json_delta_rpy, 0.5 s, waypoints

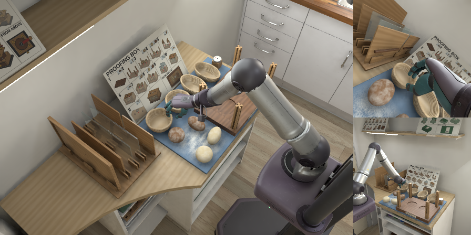R 606 78 117, 27 16 -95, 84 45 32, 21, tips 15 29 125, 24 65 125, 6 65 125, -10 40 66, -21 40 59. Base. Camera 37 675 1283, 39 -42 -82, -74 -67 -1

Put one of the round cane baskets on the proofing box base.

{"arm": {"position": {"x": 14.2, "y": -0.7, "z": -62.8}, "rotation": {"roll": -2.1, "pitch": 2.7, "yaw": 5.1}, "thumb": {"thumb_x": 0.1, "thumb_y": -0.1, "thumb_z": 0.0}, "index": {"index_x": -0.5, "index_y": -0.4, "index_z": 0.0}, "middle": {"middle_x": 0.0, "middle_y": -0.8, "middle_z": -0.3}, "ring": {"ring_x": -0.8, "ring_y": 0.1, "ring_z": -0.4}, "little": {"little_x": -0.4, "little_y": 0.0, "little_z": -0.8}}, "base": {"forward": -0.1, "left": -0.2, "turn_left": 0.0}}
